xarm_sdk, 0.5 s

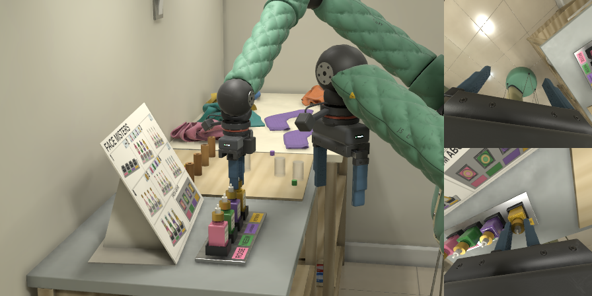R 647 79 99, 0 0 -100, -22 -97 0, 25. L 395 518 236, 0 0 -100, 57 -82 0, 110. Camera 370 1767 642, 18 -95 -26, -98 -18 -1
right.set_servo_cartesian([647.3, 78.9, 99.1, -180.0, 0.3, -12.9])
right.set_gripper_position(192)
left.set_servo_cartesian([394.9, 517.9, 235.5, 180.0, 0.0, 34.5])
left.set_gripper_position(850)

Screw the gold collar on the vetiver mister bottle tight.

right.set_servo_cartesian([647.1, 78.8, 99.8, -180.3, -0.3, -76.3])
right.set_gripper_position(0)
left.set_servo_cartesian([394.8, 517.7, 235.6, 180.0, 0.0, 34.5])
